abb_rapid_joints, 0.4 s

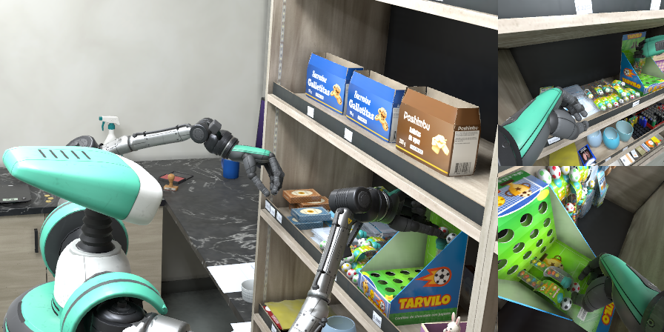R joints 87 37 -39 89 49 -69 -64, 662 -217 173, 88 -39 -28, 37 92 -13, 15, tips 15 26 124, 15 68 125, 7 43 74, -10 40 66, -21 39 60. L joints -9 108 42 113 117 -45 38, 472 196 124, 20 -56 -81, -95 10 -30, 5, tips 15 -37 125, 21 -57 125, 4 -57 125, -13 -57 122, -28 -60 109. Torso joints 306. Base. Camera -201 -1465 745, 33 89 -30, 94 -33 5
T_ROB_R: MoveAbsJ [87.0,36.8,-39.3,88.8,49.3,-69.4,-63.9], vmax, fine, tool0;
T_ROB_R: g_MoveTo 14.6;
T_ROB_R: Set_thumb [15.3,25.8,124.4];
T_ROB_R: Set_index [15.2,67.8,125.0];
T_ROB_R: Set_middle [6.7,43.0,73.8];
T_ROB_R: Set_ring [-9.6,40.1,65.9];
T_ROB_R: Set_little [-21.0,38.7,60.0];
T_ROB_L: MoveAbsJ [-9.1,108.4,42.2,113.4,116.6,-44.8,37.8], vmax, fine, tool0;
T_ROB_L: g_MoveTo 5.2;
T_ROB_L: Set_thumb [14.7,-36.8,124.5];
T_ROB_L: Set_index [21.2,-57.1,125.2];
T_ROB_L: Set_middle [4.1,-56.7,125.1];
T_ROB_L: Set_ring [-12.5,-57.2,121.8];
T_ROB_L: Set_little [-27.8,-59.6,109.4];
Set_torso [305.9];
Set_base [0.0,0.0,0.0];

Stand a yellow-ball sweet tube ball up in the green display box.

T_ROB_R: MoveAbsJ [84.0,40.4,-35.2,100.0,52.6,-69.4,-60.3], vmax, fine, tool0;
T_ROB_R: g_MoveTo 17.5;
T_ROB_R: Set_thumb [15.3,23.8,124.4];
T_ROB_R: Set_index [15.2,69.8,125.0];
T_ROB_R: Set_middle [6.3,43.5,73.1];
T_ROB_R: Set_ring [-9.6,40.0,65.9];
T_ROB_R: Set_little [-20.8,38.6,60.0];
T_ROB_L: g_MoveTo 5.3;
T_ROB_L: Set_thumb [14.6,-36.7,124.1];
T_ROB_L: Set_index [21.2,-57.2,125.2];
T_ROB_L: Set_middle [4.1,-56.9,125.2];
T_ROB_L: Set_ring [-12.5,-57.1,121.8];
T_ROB_L: Set_little [-27.8,-59.4,109.4];
Set_base [-0.1,0.0,0.0];
